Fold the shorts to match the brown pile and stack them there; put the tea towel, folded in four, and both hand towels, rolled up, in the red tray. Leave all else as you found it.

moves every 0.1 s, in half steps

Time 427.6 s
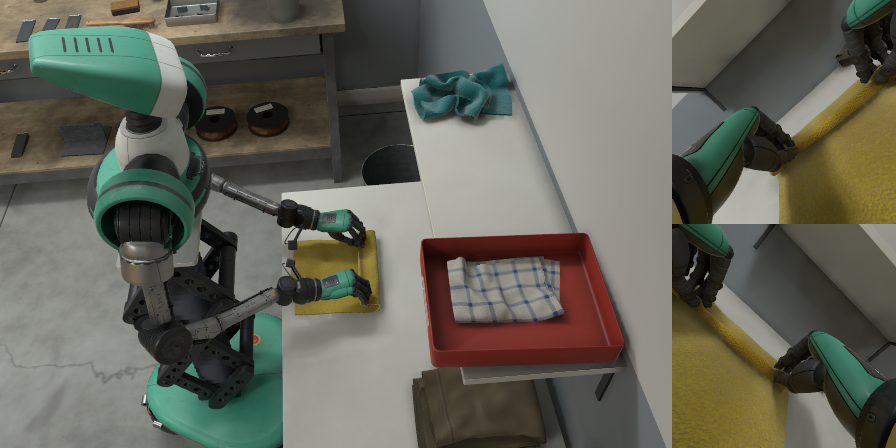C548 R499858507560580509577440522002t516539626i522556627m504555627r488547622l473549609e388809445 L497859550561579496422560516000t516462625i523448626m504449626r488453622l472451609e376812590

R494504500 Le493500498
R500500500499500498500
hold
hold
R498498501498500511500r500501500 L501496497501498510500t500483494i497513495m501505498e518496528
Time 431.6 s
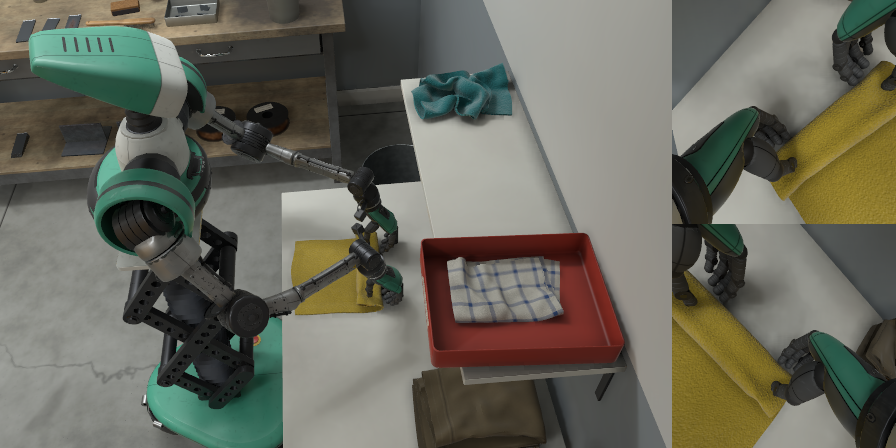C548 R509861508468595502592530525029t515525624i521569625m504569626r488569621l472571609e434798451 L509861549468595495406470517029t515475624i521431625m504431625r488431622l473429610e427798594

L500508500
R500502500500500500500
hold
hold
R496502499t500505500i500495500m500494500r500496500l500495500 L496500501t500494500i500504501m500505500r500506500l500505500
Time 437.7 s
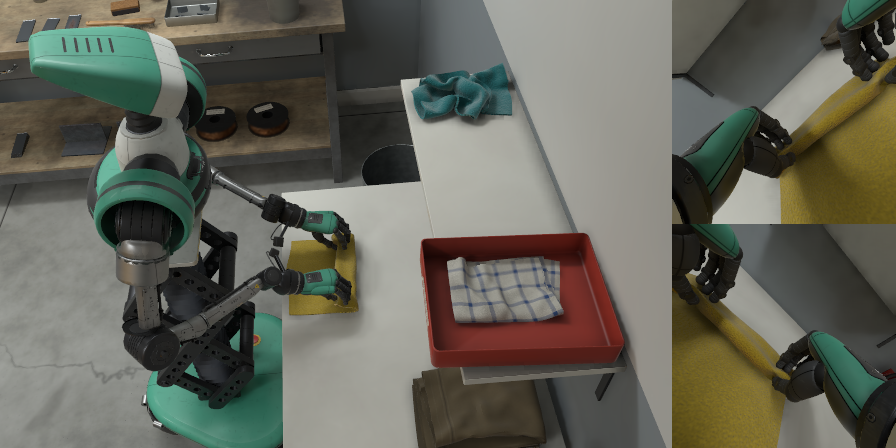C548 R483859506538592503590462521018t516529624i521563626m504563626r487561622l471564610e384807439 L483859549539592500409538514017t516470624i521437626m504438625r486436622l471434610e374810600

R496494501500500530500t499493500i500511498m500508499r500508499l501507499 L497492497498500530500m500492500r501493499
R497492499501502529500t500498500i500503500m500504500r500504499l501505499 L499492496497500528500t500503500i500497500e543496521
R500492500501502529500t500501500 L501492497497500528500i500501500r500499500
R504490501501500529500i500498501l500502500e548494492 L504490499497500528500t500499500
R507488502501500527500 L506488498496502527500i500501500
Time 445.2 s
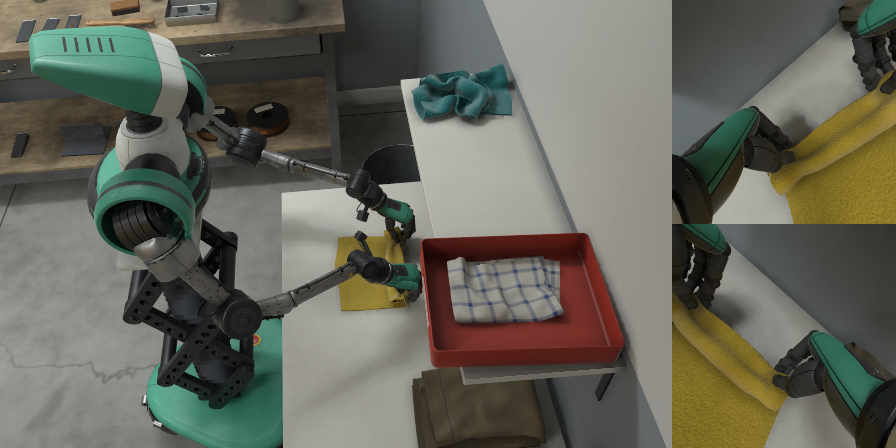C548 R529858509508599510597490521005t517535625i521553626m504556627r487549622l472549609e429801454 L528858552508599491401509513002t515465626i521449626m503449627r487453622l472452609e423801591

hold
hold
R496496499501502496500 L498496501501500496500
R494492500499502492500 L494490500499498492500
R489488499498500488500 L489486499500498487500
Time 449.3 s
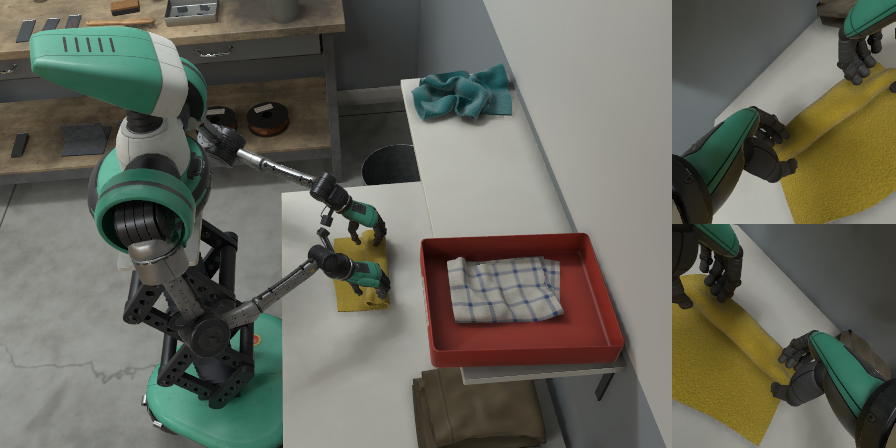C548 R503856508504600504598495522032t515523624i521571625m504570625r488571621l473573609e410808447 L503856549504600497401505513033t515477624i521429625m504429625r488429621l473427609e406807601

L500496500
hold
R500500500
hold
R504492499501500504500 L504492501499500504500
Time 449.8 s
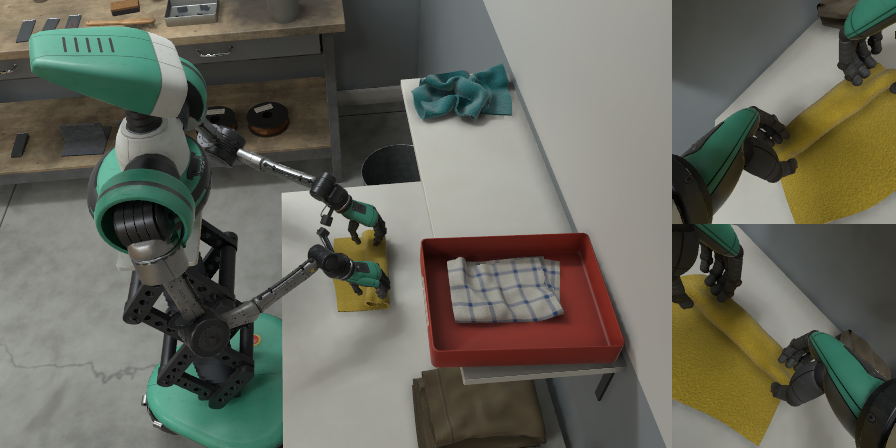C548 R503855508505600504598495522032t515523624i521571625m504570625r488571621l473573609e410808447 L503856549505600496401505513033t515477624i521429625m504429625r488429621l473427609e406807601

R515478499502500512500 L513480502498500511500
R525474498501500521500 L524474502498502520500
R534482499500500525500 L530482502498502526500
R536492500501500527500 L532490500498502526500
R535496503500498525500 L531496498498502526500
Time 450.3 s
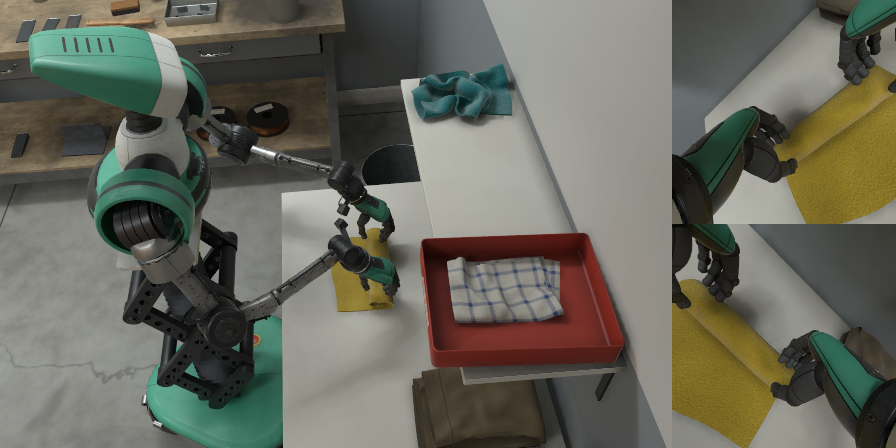C548 R509851508486599504597513522032t515523624i521571626m504570625r488571621l473573609e422805452 L509852550487599495402488514033t515477624i521429625m504429625r488429621l473427609e417803597

R526498502500498519500 L523498499498502520500
L511498501
hold
R498498501
L498500501
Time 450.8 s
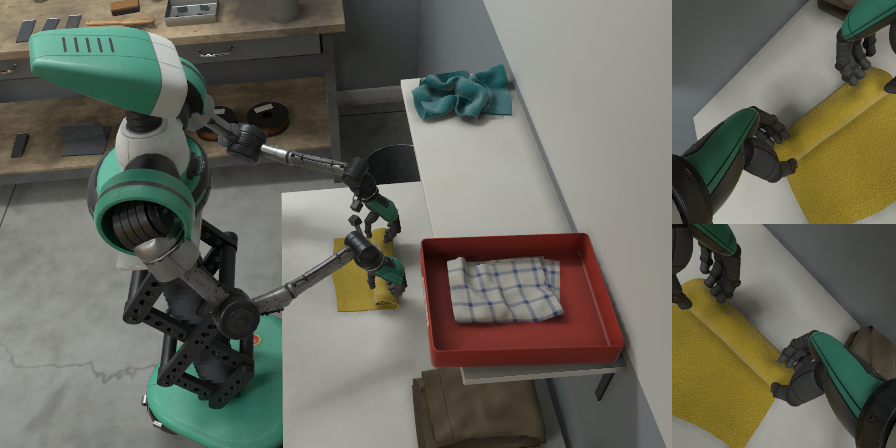C548 R512851508478597504595521523032t515523624i521571626m504570625r488571621l473573609e428802455 L511851550478597494403479515033t515477624i521429625m504429625r488429621l473427609e423801595

hold
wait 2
L500500500
hold
L499500498
hold
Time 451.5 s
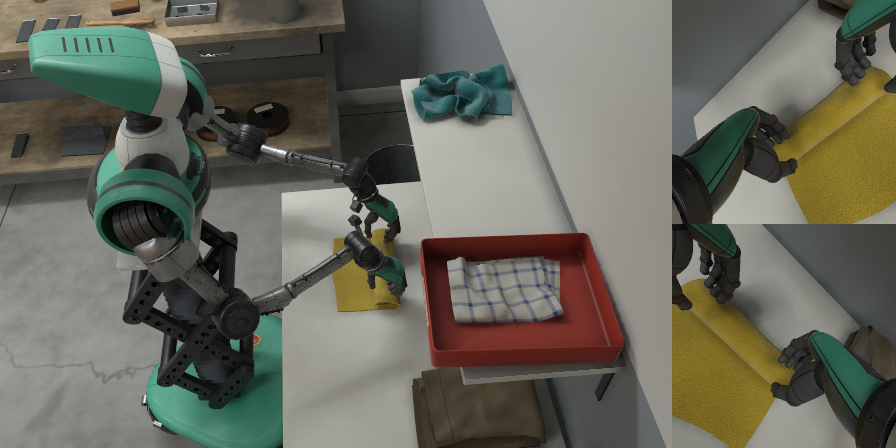C548 R512851508478597504595521523032t515523624i521571626m504570625r488571621l473573609e428802455 L511852549478597494403479514033t515477624i521429625m504429625r488429621l473427609e423801595

L500500500
R504500501499500503500 L504500501501500502500
R511500501499500504500 L513500500501500504500
R520500502499500504500 L519500500500502506500
R525502500500500506500 L523502501498502507500
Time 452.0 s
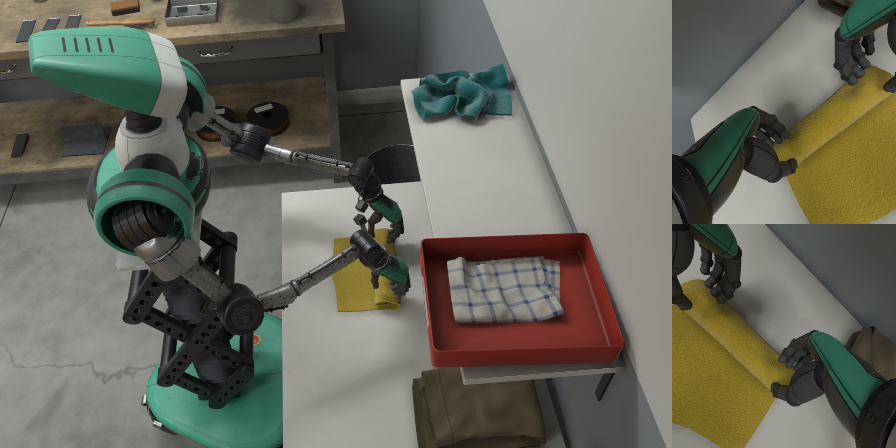C548 R515851509475597504594524523032t515523624i521571626m504570625r488571621l473573609e430801456 L514852550475597494404476515033t515477624i521429625m504429625r488429621l473427609e426799593

R528504501499498509500 L528504501501500508500
R526506502499498509500 L525506500501500510500
R523510501499500509500 L523510499501502510500
R519514500498500511500 L521516499501502510500
R515518501497500510500 L516520499501502510500
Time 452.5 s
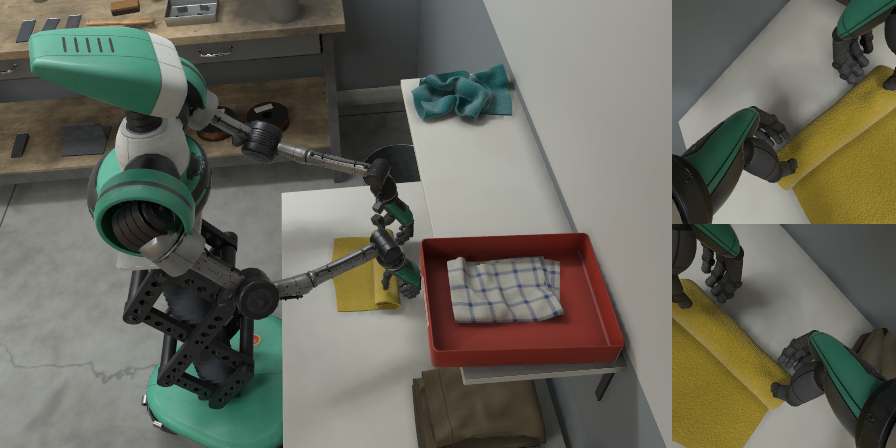C548 R521854509465594502591533523032t515523624i521571626m504570625r488571621l473573609e439796463 L521855550466594495407467516033t515477624i521429625m504429625r488429621l473427609e435793587

R511522502499500509500 L510522499501500508500
R506526500498498507500 L506522500502500506500
R504524499497498505500 L502522499502500506500
R500518500499500503500 L499516498501500504500
R500512500501500502500 L498512501
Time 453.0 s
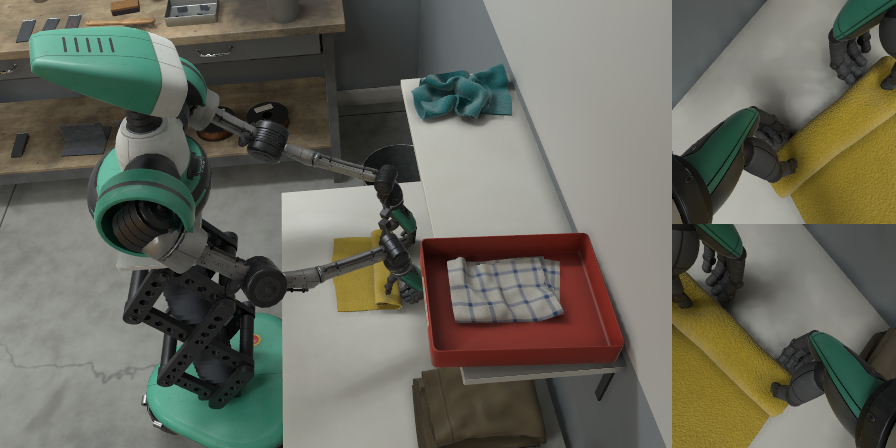C548 R522860509460592500589539524032t515523624i521571626m504570625r488571621l473573609e443792468 L522860550460592496409461515033t515477624i521429625m504429625r488429621l473427609e440788581

R498508501 L500506500
R500502500 L500502500500500500500
hold
Lt500499500
Rt500503500i500497500m500497500r500498500l500497500 Lt500497500i500502500m500502500r500503500l500503500
R496502499500502494500t500506500i500495500m500495500r500496500l500495500 L498502501500500494500t500495500i500504500m500504500r500505500l500505500
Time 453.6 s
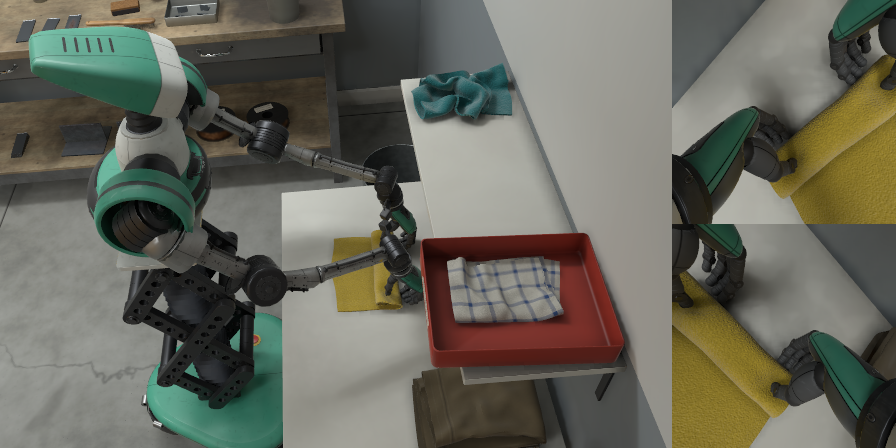C548 R522861509460592500589538524030t515524625i521569626m504569625r488570621l473572609e444792469 L522861550461592496409462516030t515476624i521430625m504430625r488430621l473428609e441787580

R493504498501502489500i500494500m500495500l500495500 L494504502499500490500t500495500i500504500m500504500l500505500
R491502499501500491500t500506500i500494500m500495500r500496500l500495500 L492502503499500490500t500495500i500504500m500504500r500505500l500505500
R493498498502500493500t500506500i500494500m500495500r500496500l500495500 L492498503499498492500t500495500i500504500m500504500r500505500l500505500
R493498498502502489500i500494500m500494500r500496500l500495500 L492498503499498490500t500495500i500504500m500504500r500505500l500505500
R491498499503502484500t500506500i500494500m500494500r500496500l500495500 L492496503497498484500t500495500i500504500m500504500r500505500l500505500
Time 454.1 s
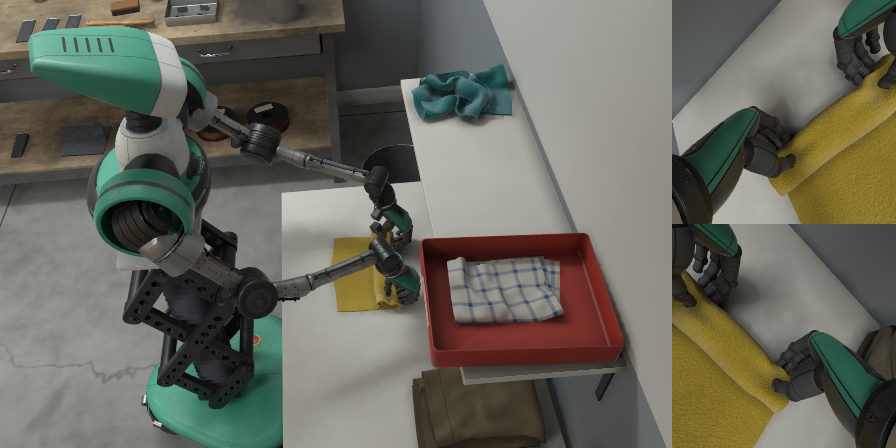C548 R521860509470595503593529523016t515530625i521561626m504561626r488564621l473564609e438797464 L520861550470595495405471515018t516469625i521436625m504437625r488438622l472436609e434794585

R489498498506502479500t500507500i500493500m500494500r500496500l500495500 L491494503497498478500t500495500i500505500m500505500r500505500l500505500
R489496498506502475500t500507499i500493499m500494499r500496500l500495500e457524462 L491494505495498474500t499494500i500505500m500505500r500505500l500505500
R490496497506502473500t500509499i500492499m500494499r500496500l500495500 L491496505495498472500t499494500i500506500m500505500r500505500l500505500
R491498499506502473500t500506499i499491499m500494499r500496500l500495500 L493496504495496474500t499493500i500506500m500505500r500505500l500505500
R493500498506502479500t500504499i499493499m500494500r500496500l500495500 L495498504497496480500t499492499i500507499m500506500r500505500l500505500
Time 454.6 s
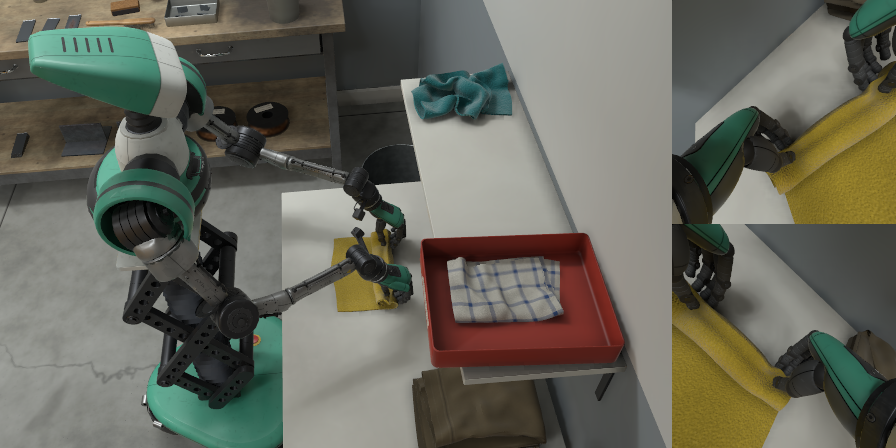C548 R519859508493599508597505522008t515533626i522556627m503555626r488558621l472556609e427803455 L519859550493599491401494514008t516465626i521441627m504442626r488445622l472444609e422802593

R497500497503502484500i499497498m501493499r500496500l500495500 L497500503499498484500t499491499i500509499m500506499r500505500l500505500
R499500498m501492498r500496500l500495500 Lt499495499i500509499m500507499r500506500l500506500
Rt501511498i500492498m501497498r500492500l500495500 Li500505499m500508499r500506500
Rt501516495i499489497m500496497r500492500 L501502502t499495498i499503498
Rt501522493i499486496m500495496 L501502502500500500500t499492498i499503498
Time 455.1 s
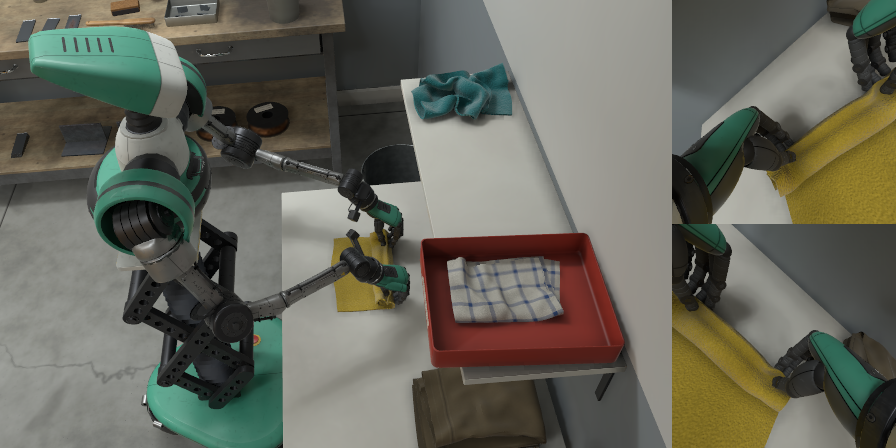C548 R519859508498600509598500521006t515533626i521554627m504553626r488549622l472549609e424804454 L519859550499600491401500513006t516466626i521444626m504447627r488452622l472451609e419803594

Lt500486496i499510497m500504497
Lt500481494i499512497m500505497r500501499
R499500498499500498500 Lt501477492i499514496m501506496
R497498499501500496500 L498498501501500496500
R496492499501500491500 L496492501501498491500
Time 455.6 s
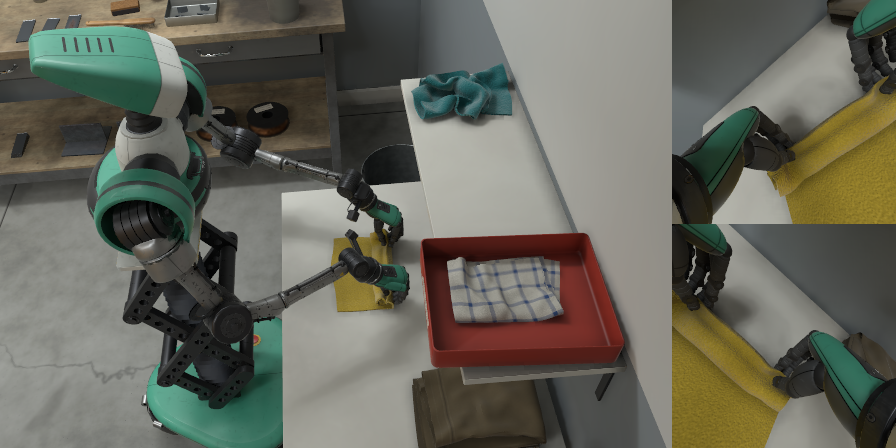C548 R519858508500600509598498521005t515533626i522554627m503553626r488548622l472549609e423805454 L518859550501600491401502513003t516464626i521446627m504447627r487453622l472451609e418803594

R491486499499500485500 L491488503501498485500m500506497
R489482498498500482500 L488484502502498482500
R483480499499502479500 L484482501504498480500
R481480500499502479500 L482480502504498480500
R478486499497500480500 L479486501504500480500
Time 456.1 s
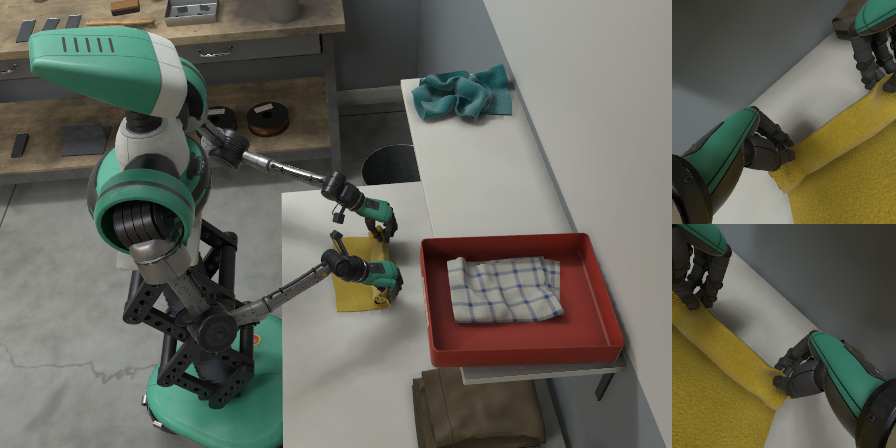C548 R515854508517598509596481520005t515534625i522554627m503553626r488547622l472549609e415807450 L515854551518598493402519512002t516464626i521446627m504447627r487453622l472451609e409807597

R477492499497500480500 L477494501504500480500e460510512
R474500498498500482500i498487495 L475500500504500482500
R474502498498500482500 L473502501504500482500
R472502499498500482500 L473502501502498482500
R472500499498500482500 L473502501502498482500
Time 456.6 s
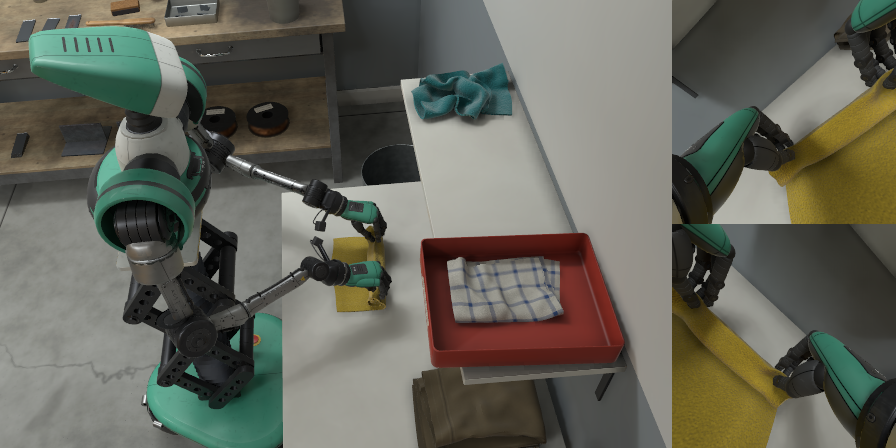C548 R509853508534594507591465521005t515534625i521554627m503553626r488547622l472549609e402810449 L509854550534594496407535512002t516463626i521446627m504446627r487453622l472451609e397810598

R472502499499500484500 L473502501503500484500
R474504498498500488500 L473504501504500486500
R476506498498500488500 L475506500502500489500
R474508498500500487500 L475508500502500489500
R474508498500500487500 L475508500502500487500
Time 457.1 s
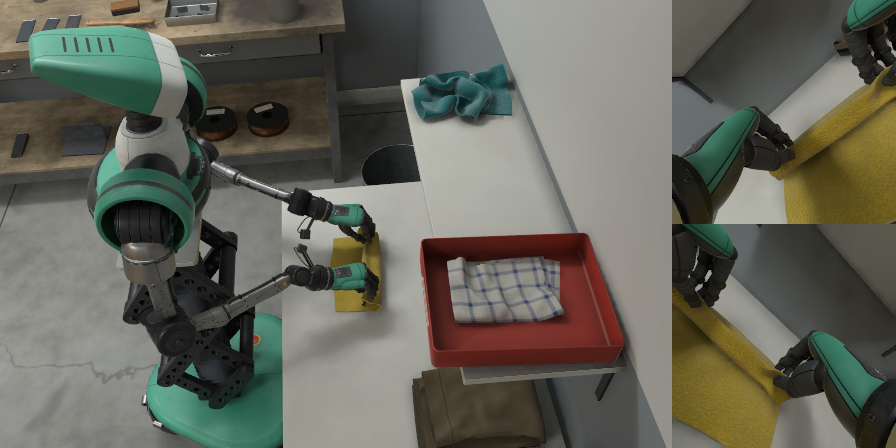C548 R502854507545589506586454521004t515534625i521554627m503554626r488547622l472549609e391811451 L502855550546589498412546514002t516463626i521445627m504446627r487453622l472451609e386812595

R476508498498500488500 L475510500502500487500
R476510498500500487500 L477510499502500489500e465502484
R476512498501500489500 L477512499501500491500e469500489
R476514498501500489500e461498522 L477512501501500489500e467500484
R477514499501500491500e465498522 L477514501501500489500e465500478
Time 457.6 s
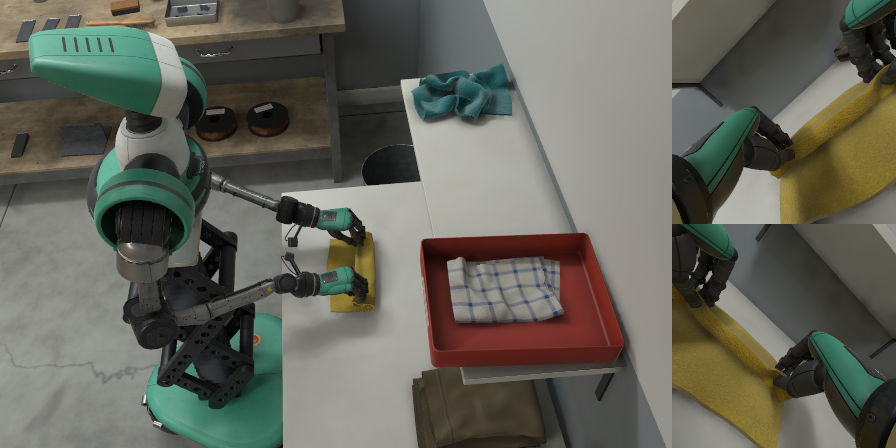C548 R496857507555584507581445521004t515535625i521555627m503554626r488547622l472549609e379811457 L496857549555584498417555514002t516463625i521445627m504446627r487453622l472451609e376812591

R480512498500500494500e472498522 L481514500502500493500e472500480
R487510498500500494500e479498520 L487510500501500496500e482500483
Re489498512 L494506500e490498491
R497504499500500500500 Le497500497
L501502502500500500500
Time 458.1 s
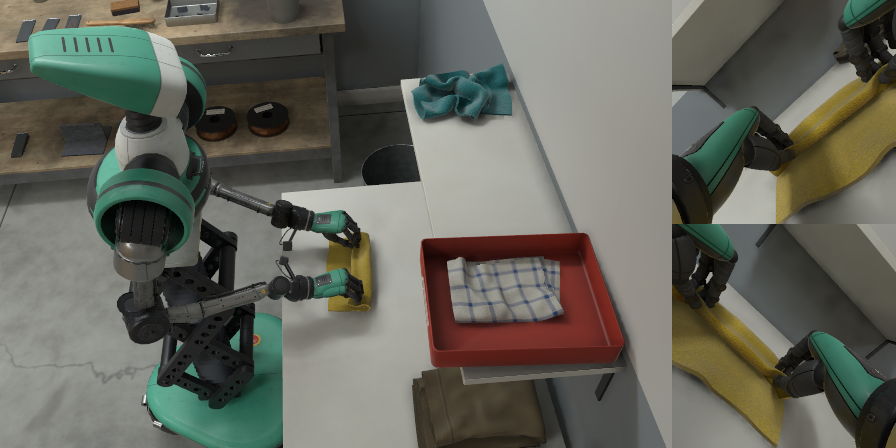C548 R494858507558581507579442522004t515535625i521555627m503554626r488547622l472549609e375811460 L494859549558582498419557515002t516463625i521445627m504446627r487453622l472451609e372812587

hold
hold
hold
Re508500487
Re519498468
Re527496455
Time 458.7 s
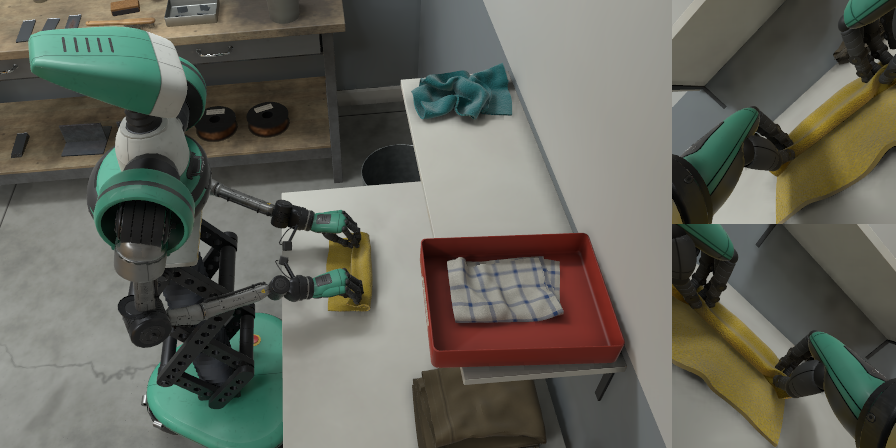C548 R494858507558582507579442522004t515535625i521555627m503554626r488547622l472549609e376811456 L494859549558582498420558515002t516463625i521445627m504446627r487453622l472451609e372812587

Re530496456
R499506496501500496500e515498476 L499504503501498496500e493502485
R497508497501500491500e499500498 L496508501499500492500e485500467
R496510499501500489500e489502512 L494510502499500490500e483500461
R497510499501500489500e493502511 L496512501501500489500e493500485
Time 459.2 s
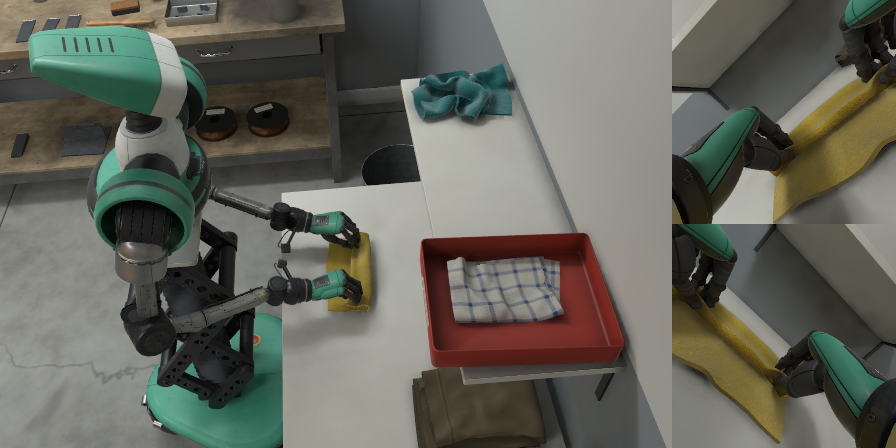C548 R494858507561579508576439522004t516535625i521555627m503554626r488547622l472549609e378810452 L493859549561579497422561515002t516463625i521445627m504446627r487452622l472451609e369812582

R497514497501500489500e502500499 L496514501500500487500e512500530
R497512499501500489500e511498488 L500510500500500487500
R500512500501498489500e517498482 L501510502499502490500
Re514500485 L503508501500502494500
hold
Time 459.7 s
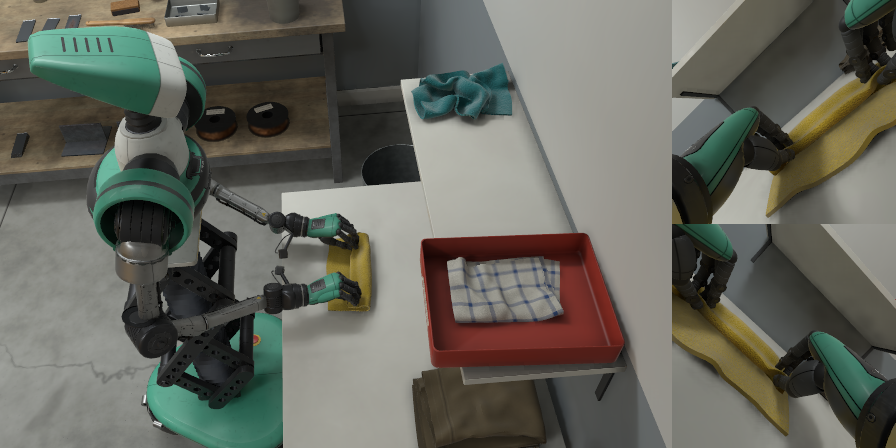C548 R493860507569572509569431522004t516535625i521555627m503554626r488548622l472549609e380810450 L493860549570572497430569516002t516462625i521445627m504446627r487452622l472451609e373812591

hold
Rt501518494 L503506501
Rm501493497 L503506501499498503500t500481493
R500506500501502510500t500512496i500492497m501498498r499504501l499505501 L500506500499498511500t500487495i499508497m501502497r500496500l499496501e487500475
R496504501500504519500t500499498i501506500m501508499r500510500l498513501e466502543 L497506497499498522500t499502498i500495499m500492499r500490500l498487501e471500440
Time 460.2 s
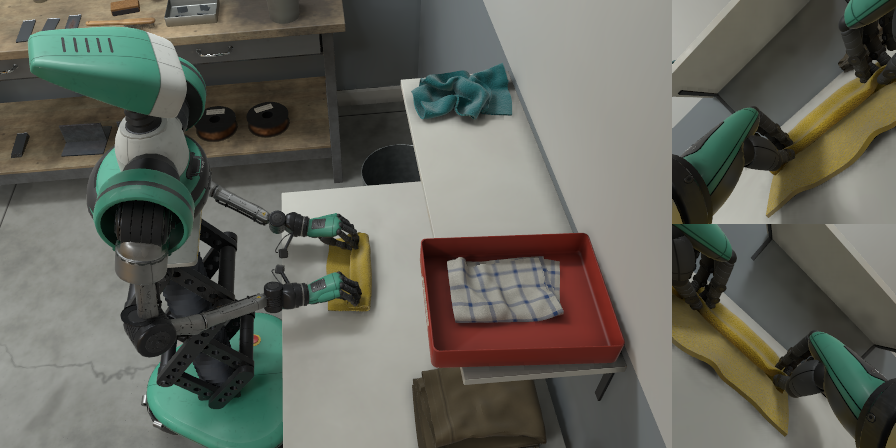C548 R493860507568573509570432521005t516536625i521556627m504555626r488548622l472550609e379810451 L492860549568573497428568515002t516462625i521444627m504445627r487451622l472450610e371812589

R496500501499502522500t499489499i500512499m500513499r499520500l499519500e470502537 L496502499499498523500t499513499i500487499m500489499r499480500l499480501e471498434
R496498501498502520500t499487500i500514499m500514499r500516500l500517500 L498498501500498519500t498515499i500486499m500486499r500484500l501481499e487500467
R501496502499502517500t499486501i500512498m500512500r501511499l501510499 L501494497501498515500t499514500i500487498m500488499r501489499
R501498502499500517500t500490501i500508498m500507500r501507499l501507499 L501496497499500515500t499510500i500491498m500491499r502490499
R500496500499500517500t500493500i500504498m500501500r500504500 L500498500499500517500t500508500i500497499m500498500r501495500
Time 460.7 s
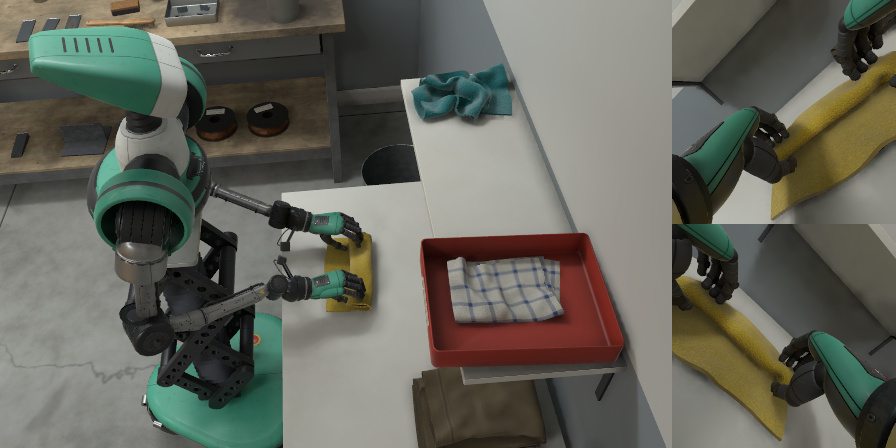C548 R492859507553585507582447521035t515523624i521573625m504573625r488569621l472571609e378810452 L491860549554584498417553514034t515476624i521427624m504427625r488429621l472428609e370812587

R500494500499502522500i500499500m500498500 L499494498499498523500i500501500m500502500r500498500
R500490500498502530500t500497500i500500501m500499500 L501490497498498530500t500499500i500499501m501500500r499502500
R502486499500502536500t500508500r500498500l500498500e567488450 L503484497498500537500t501490499i500501500m500500499
R504482499501502540500t501515498i500498500m500499499e569488462 L505480496498500539500t501483498i500503500m500501500
R508480499499500540500t500501500i500499500m500499500r500501500l500500501 L508478497498500539500t501485497i500505499m500502499
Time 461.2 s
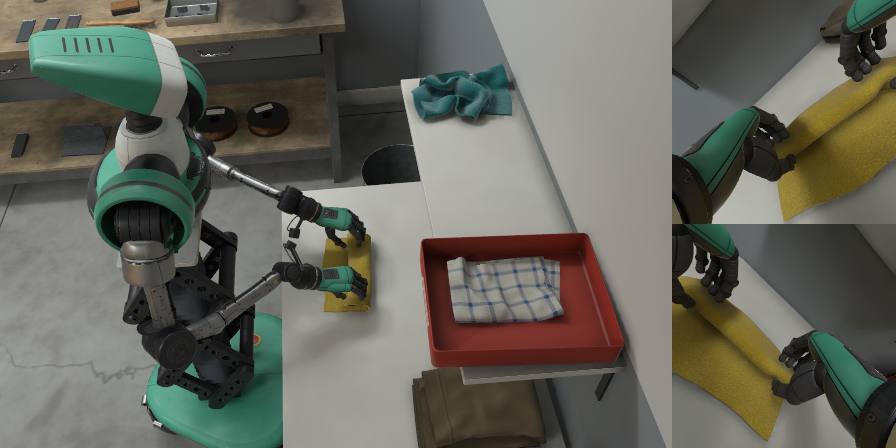C548 R491857507525597505594474520028t515529624i521573625m504571625r487569622l472572609e392808441 L491858548526597498404526512024t516468623i521429625m504428625r487430621l472428609e383811600

R513476502499500540500t500497500i500497500r500501500l500501500 L512476498496502539500t499506502i500501501m500502501
R515474501500500538500 L516474499496502537500i500500501
R517474501501500535500 L517474501497502535500
R513482500501498523500 L513480500498500524500
R507490502501498510500 L506490500499500511500
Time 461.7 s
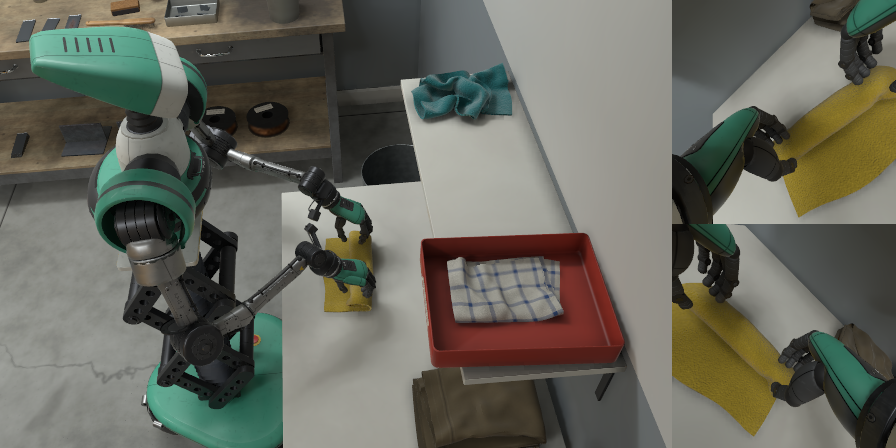C548 R493852507497600505598501522032t515524624i521570625m504571625r487571622l472573609e407806441 L493852549498600495401498513031t515476625i521430626m504430625r487430621l472428609e399809601

hold
hold
hold
hold
hold
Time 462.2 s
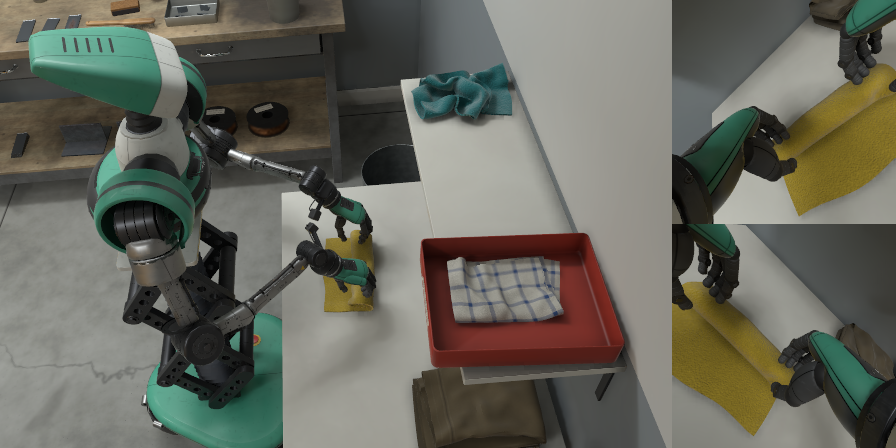C548 R493851507497600505598502522032t515524624i521570625m504571625r487571622l472573609e408806441 L493852549498600495401498513032t515476625i521430626m504430625r487430621l472428609e399809601

hold
hold
hold
hold
hold
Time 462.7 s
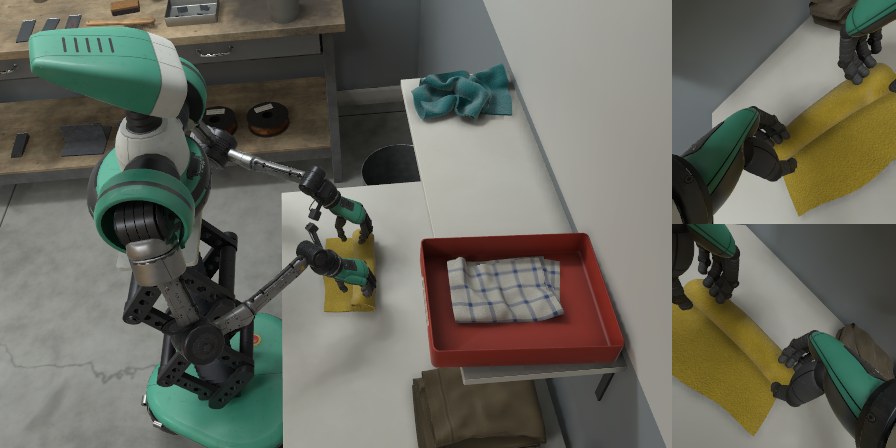C548 R493851507497600505598502522032t515524624i521570625m504571625r487571622l472573609e408806441 L493852549498600495401498513032t515476625i521430626m504430625r487430621l472428609e399809601

hold
hold
hold
hold
hold
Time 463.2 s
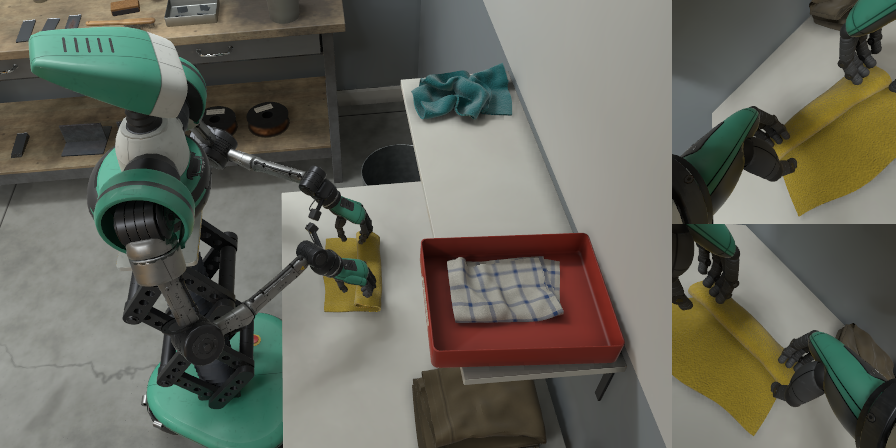C548 R493851507497600505598502522032t515524624i521570625m504571625r487571622l472573609e408806441 L493852549498600495401498513032t515476625i521430626m504430625r487430621l472428609e399809601

hold
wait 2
R506498500499500504500 L508496499499500504500
R513496500499500511500 L516492499499500511500
R522494501499500515500 L527490497499502515500
R528494501500500519500 L533494497498502520500
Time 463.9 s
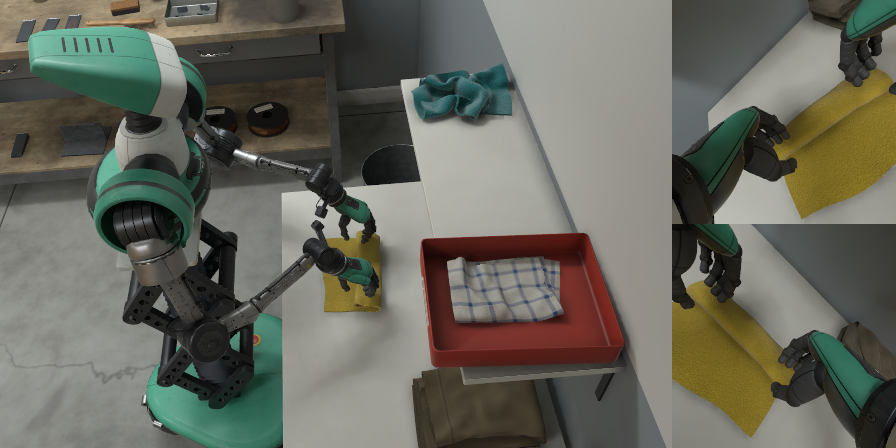C548 R496851507490599504597508522032t515524624i521570625m504571625r487571622l472573609e412806443 L496851548491599495401492514032t515476625i521430626m504430625r487430621l472428609e405808599

R532498502499498522500 L535498499499502522500
R533502504499498522500 L534502499499502523500
R531506504499498522500 L532506500499502523500
R530510500499498522500 L529510499501502521500
R526518502496498520500 L525518498502502518500e551472489
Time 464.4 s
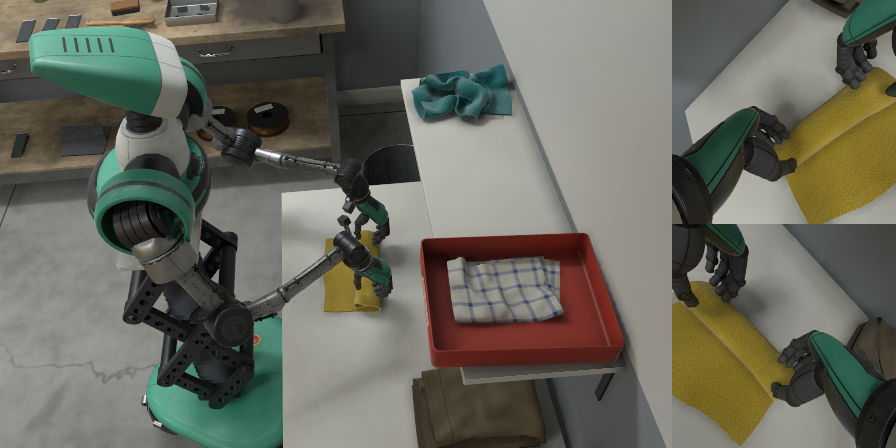C548 R503852508470595503593528524032t515524624i521570625m504571625r487571622l472573609e426803451 L504852548470595495405471515032t515476625i521430626m504430625r487430621l472428609e420803593

R520526502497500516500 L521526499501502516500e547470497
R513530500498500511500 L513530502502502512500e532480494
R506532500498500507500 L504530501503502508500e515490489
R501526502499500504500 L499526498501500504500
R497520499 L499518498
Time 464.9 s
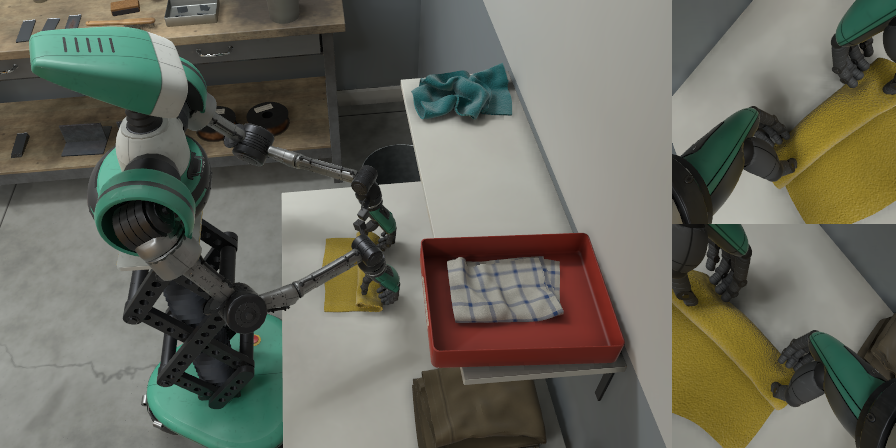C548 R506859509460592501589539523031t515524624i521569625m504570625r487571622l472573609e432801457 L507859549460592497409461516031t515476625i521430626m504430625r487430621l472428609e428798590

L498512501
R497510499498500501500
Ri500503501 Li500499500
Ri500504501m500502501
R497506497500500500500t500497500i500508501m500506501r500504500l500503500 L498502501500500500500t500501500i500497500m500497501r500498500l500498500
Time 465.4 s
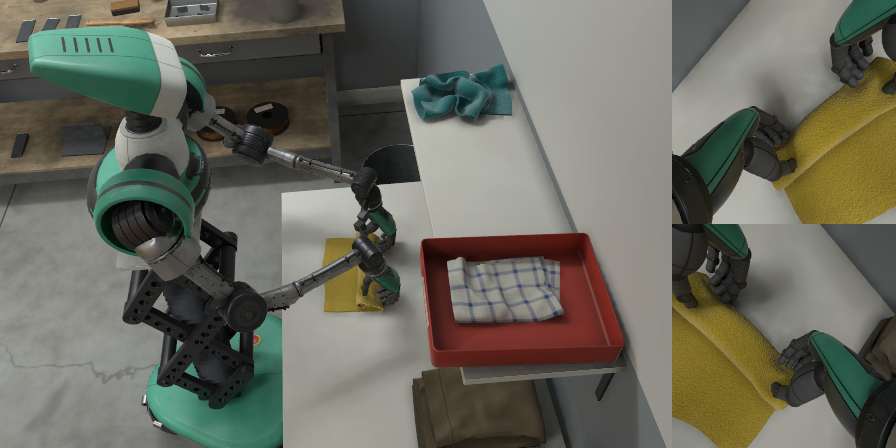C548 R506860509461592501589538523030t515523624i521567625m504569625r487570622l472573609e432800457 L507860549461592496409462516031t515477625i521431625m504431625r487430621l472428609e428798590

R499494498501498491500t500494500i500512501m500510501r500506500l500506500 L501490504499500490500t500506499i500492500m500491500r500494500l500494500
R504482499504498482500t500495500i500513501m500510501l500505500 L506480504497502480500i500491500m500490500
R510480499504500482500i500511500 L510478503497500480500i500493500
R517484501502500487500i500502500m500499500 L513484502498500488500i500499500m500499500
R519498500499500498500i500497500 L515498499499500498500i500502500m500502500
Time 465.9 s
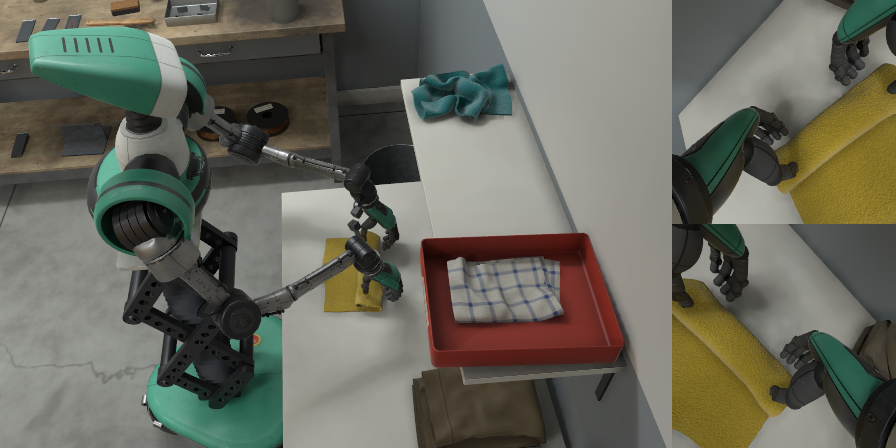C548 R509856508472596503593527525047t515518624i521581625m504579626r487576622l472578609e429802454 L509857549472596495405473517046t514482624i521422625m504421625r487424621l472422609e424800594

R517510501498500507500i500495500 L515510499500500506500m500503500
R511518502498498513500 L510520499502502512500
R505520503498498513500 L504522499503502514500
R502514499497500505500 L499514498
R498506501501500496500 L498506501499500498500
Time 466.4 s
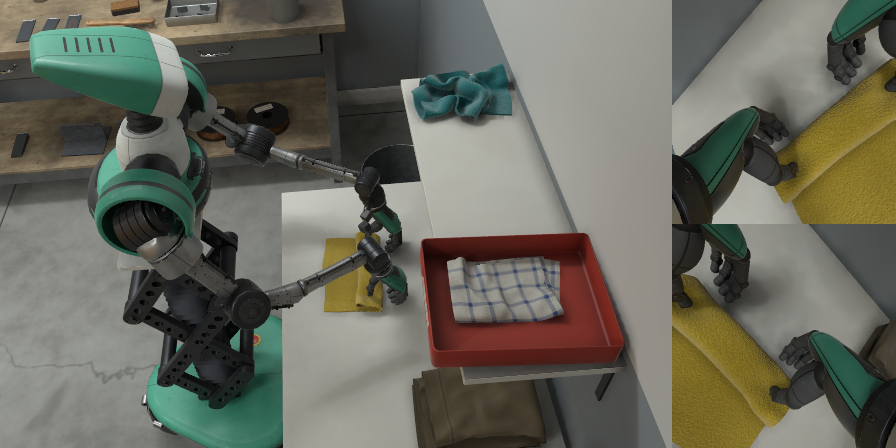C548 R511860509464593501590535525044t515518624i521576625m504576626r487576622l472578609e434799459 L511861549464593496408465517043t514483624i521424625m504424625r487424621l472422609e429797589

hold
hold
hold
hold
hold
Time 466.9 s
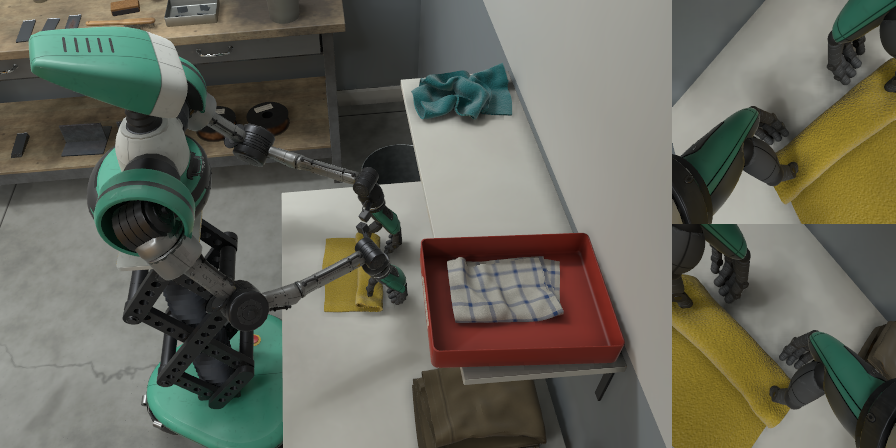C548 R511861509466594501591532525044t515518624i521576625m504576626r487576622l472578609e433800458 L511861549466594496407467517043t514483624i521424625m504424625r487424621l472422609e429798590

R497502499t500502500i500497500m500497500r500497500l500496500 L497500499t501498500i500502500m500502500r500502500l501503500
R495504497t500504500i500495500m500495500r500495500l500494500 L494502500t501496500i500505500m500505500r500504500l501505500
R493502498499500504500t500504500i500495500m500495500r500495500 L494502502501500502500l500505500
R495500497498500507500t500504500i500495500m500495500r500495500l500495500 L494502502500500506500t500496500i500505500m500505500r500504500l500505500
R496500499t500504500i500495500m500494500r500495500l500495500 L496500499t500497500i500505500m500505500r500504500l500505500
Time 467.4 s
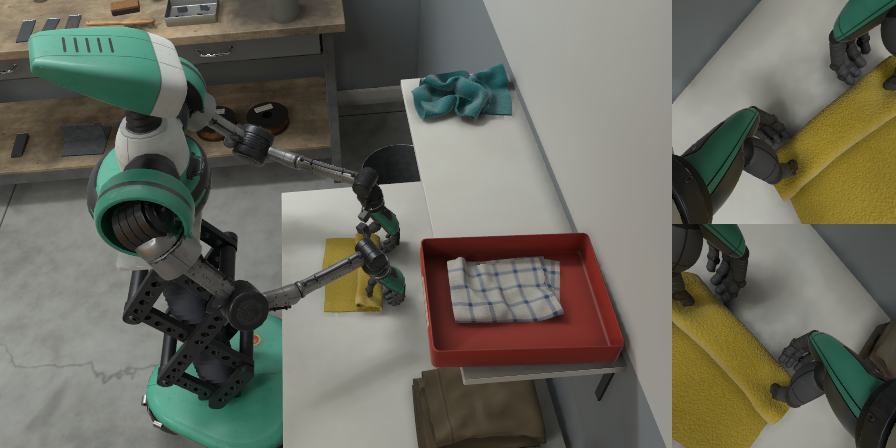C548 R510861508464593501590535525034t515522624i521571625m504571626r487571622l472572609e433800458 L510862549464593496408465517034t515479624i521429625m504429625r487428621l472427609e429798590

R496500499i500495500m500494500r500495500l500495500 L496498499501500502500t500497500i500505500r500504500l500505500
R493496498t500504500i500495500m500494500r500495500l500495500 L494496502501500497500t500497500i500505500m500505500r500504500l500505500
R493496498501500496500t500504500i500495500m500494500r500495500l500495500 L492496503501500496500t500497500i500505500m500505500r500504500l500505500
R493496498502500489500t500504500i500494500m500494500r500495500l500495500 L492496503499498490500t500497500i500505500r500504500l500505500
R491496499503502484500t500504500i500494500m500494500r500495500l500495500 L492494503497498484500t500497500i500505500m500505500r500504500l500505500
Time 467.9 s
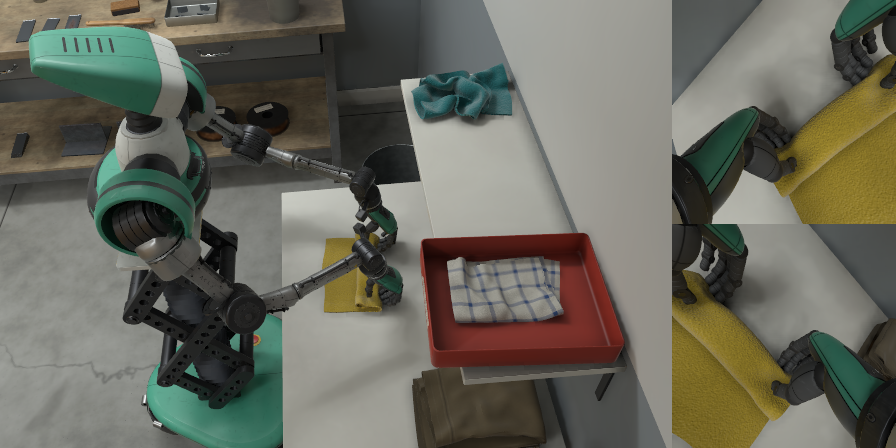C548 R509860508467594501591532525021t515526624i521563626m504562626r487563622l472564609e431801456 L509861549467594496407468517023t515475624i521437625m504437625r487434621l472435609e426799592

R490494497506502479500t500505500i500494500m500494500r500494500l500495500 L491494503497498478500t500497500i500505500m500505500r500504500l500505500
R490494497506502475500t500505500i500494500m500494500r500494500l500495500 L491494505495498474500t500496500i500505500m500505500r500504500l500505500
R490494497506502473500t500505500i500493499m500494499r500494500l500495500 L491494505495496472500i500506500m500505500r500504500l500505500
R493496498506502473500t500506500i500493499m500493499r500494500l500495500 L493496504495496474500t500496500i500506500m500505500r500504500l500505500
R495498497505502477500t500506500i500493499m500493499r500494500l500495500 L497498503496498476500t500495501i500507500m500505500r500504500l500505500
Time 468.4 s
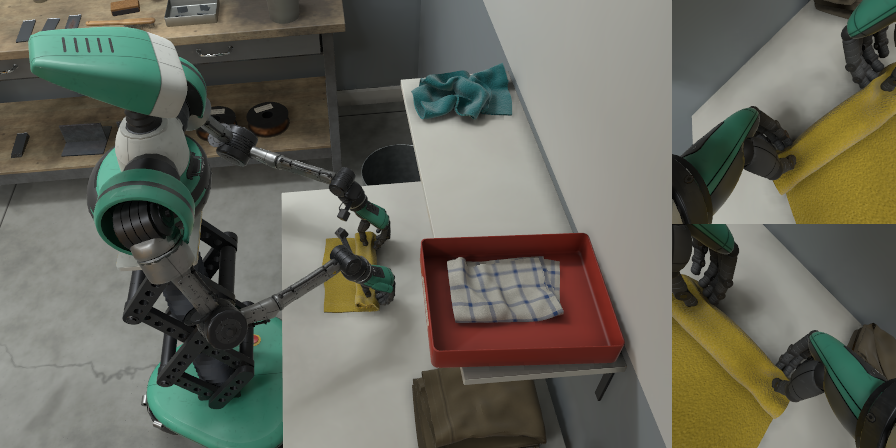C548 R507859508489599507597509524010t516530625i521556626m504554626r487554622l472556609e420805449 L507859550489599492402491516013t516471624i521443626m504443626r487440621l472443609e414805598

R497498499504502482500t499507499i500494499m500494499r500494500l500495500e473504482 L499498503497498480500t499495500i500507499m500506499r500504500l500505500
R497498499502502489500t499503499i499493499m500494499r500494500l500495500 L499498503t499493500i500508498m500506499r500504500l500506500
Ri499492498l500496500 Lt499491499i500508498m500506499r500504500l500505500
Rt500506499i499496499m500497499 Lt499496499m500506499r500504500
R502502499t500513497i499494498m501497498 Lt499493498i499504499m500502499r500506500
